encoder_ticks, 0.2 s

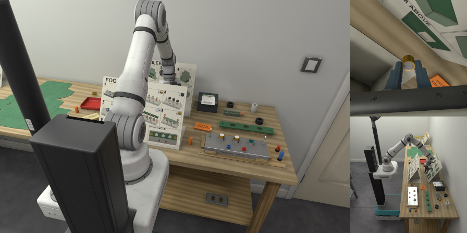R joints 1 42 96 -9 52 -41, 589 -33 110, -18 -12 -98, 72 -69 -5, 23. Torso joints 588. Base. Camera -433 -248 734, 81 15 -57, 20 -98 3
2055,2527,3145,1949,2645,1582,23,588,0,0,2048

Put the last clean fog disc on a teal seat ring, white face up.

2126,2528,3143,1943,2654,1588,0,588,0,0,2048
